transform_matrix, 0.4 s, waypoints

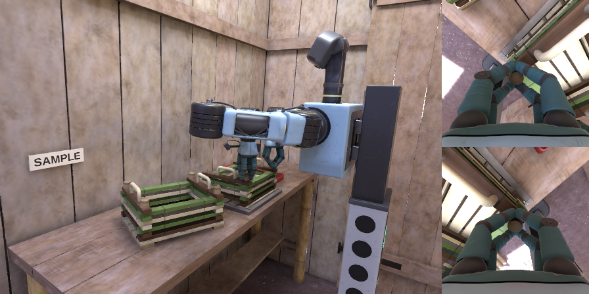R 298 -113 137, 0 0 -100, -71 -70 0, 0, tips 19 -5 131, 19 6 131, -19 5 130, -19 -5 130. L 301 127 139, 0 0 -100, 70 -71 0, 0, tips 19 6 130, 19 -5 131, -19 -6 131, -19 5 131. Base. Camera -173 1026 437, 54 -82 -19, -83 -56 4
right matrix: 0.702 -0.712 -0.003 0.298 -0.712 -0.702 -0.002 -0.113 -0.001 0.003 -1.000 0.137; gripper: 0.000; thumb: 0.019 -0.005 0.131; index: 0.019 0.006 0.131; middle: -0.019 0.005 0.130; ring: -0.019 -0.005 0.130
left matrix: 0.713 0.701 0.001 0.301 0.701 -0.713 -0.003 0.127 -0.002 0.003 -1.000 0.139; gripper: 0.000; thumb: 0.019 0.006 0.130; index: 0.019 -0.005 0.131; middle: -0.019 -0.006 0.131; ring: -0.019 0.005 0.131
base: 0.000 0.000 0.000

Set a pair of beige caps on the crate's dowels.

right thumb: 0.019 0.010 0.123; index: 0.019 -0.016 0.118; middle: -0.019 -0.016 0.118; ring: -0.019 0.016 0.118
left matrix: 0.712 0.703 -0.001 0.302 0.703 -0.712 -0.006 0.127 -0.005 0.004 -1.000 0.139; thumb: 0.018 -0.003 0.127; index: 0.019 0.011 0.124; middle: -0.019 0.010 0.124; ring: -0.019 -0.010 0.124
